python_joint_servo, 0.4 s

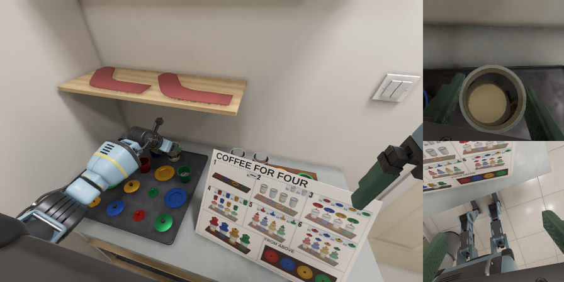R joints 129 50 -77 128 -58 104 -88, 300 -198 414, 0 0 -100, -14 -99 0, 110. L joints 53 34 -28 71 -134 55 -6, 666 352 82, 64 -17 -75, -27 -96 -1, 66. Torso joints 488. Base. Head 15 40. Camera 134 22 621, 74 20 -64, 26 -97 0
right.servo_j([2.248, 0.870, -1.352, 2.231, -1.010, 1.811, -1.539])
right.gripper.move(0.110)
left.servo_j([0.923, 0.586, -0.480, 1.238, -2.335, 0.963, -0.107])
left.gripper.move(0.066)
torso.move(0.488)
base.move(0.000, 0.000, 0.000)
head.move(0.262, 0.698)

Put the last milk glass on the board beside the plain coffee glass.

left.servo_j([0.925, 0.590, -0.479, 1.246, -2.333, 0.971, -0.103])
left.gripper.move(0.056)
head.move(0.259, 0.698)
